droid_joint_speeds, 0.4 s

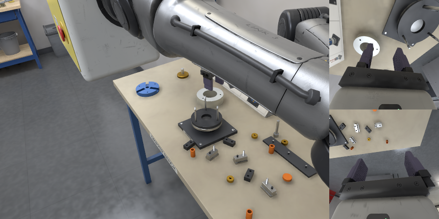R joints 11 82 -27 144 73 -87 57, 283 -348 338, 0 0 -100, 0 -100 0, 94. L joints 56 30 -93 105 56 -79 0, 405 91 153, -1 0 -100, -98 -19 1, 52. Torso joints 598. Base. Camera -141 -662 698, 32 75 -58, 88 -46 -11

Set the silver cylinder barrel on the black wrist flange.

[0.00, 0.00, 0.00, 0.00, 0.00, 0.00, 0.00, 0.00, 0.01, 0.16, 0.02, -0.52, 0.15, 0.34, -0.78, 0.45, 0.000, 0.000, 0.000, 0.000]
